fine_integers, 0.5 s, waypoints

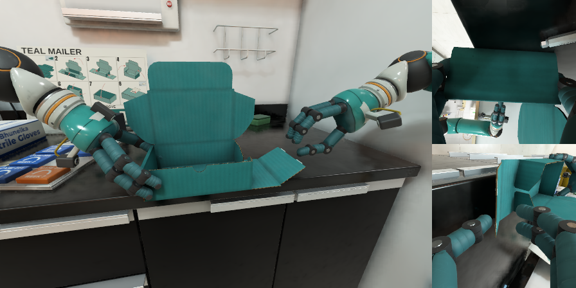R 526 -200 61, -1 82 -58, -18 57 80, 27, tips 0 -23 146, 12 22 146, -12 22 146. L 492 92 32, 8 -74 -67, 99 11 -1, 107, tips 0 62 146, 12 -62 148, -12 -62 147. Base. Head -3 20. Camera 200 -6 182, 94 -5 -34, -6 -100 0
52591,-19968,6108,-2540,27144,14075,2734,0,-2270,14552,1151,2188,14644,-1152,2161,14649,49195,9234,3241,16090,18090,-7254,10708,0,6189,14637,1151,-6236,14768,-1152,-6222,14715,0,0,0,-582,3511

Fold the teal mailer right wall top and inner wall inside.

53435,-19759,6151,-2523,27192,14016,2923,0,-2446,14544,1152,2311,14650,-1152,2246,14658,50099,9317,3220,15925,18167,-7179,9215,0,3547,14789,1152,-3985,14962,-1151,-3836,14916,15,-29,-7,-578,3511
